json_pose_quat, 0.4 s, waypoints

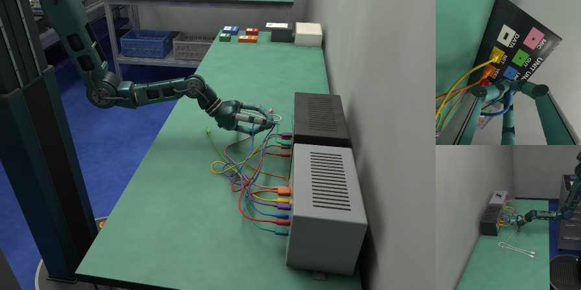R 636 36 950, 99 -15 -6, 6 -1 100, 6, tips 0 -7 152, 9 5 151, -15 9 153. Base. Camera 660 -893 1488, -15 82 -56, 98 18 -1
{"arm": {"position": [0.636, 0.036, 0.950], "rotation": [0.519, 0.552, 0.477, 0.446], "gripper": 0.006, "thumb": [0.000, -0.007, 0.152], "index": [0.009, 0.005, 0.151], "middle": [-0.015, 0.009, 0.153]}, "base": [0.000, 0.000, 0.000]}

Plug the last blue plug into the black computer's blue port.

{"arm": {"position": [0.595, 0.053, 0.958], "rotation": [0.531, 0.700, 0.381, 0.287], "thumb": [0.000, 0.017, 0.137], "index": [-0.008, -0.004, 0.139], "middle": [0.007, -0.005, 0.139]}}
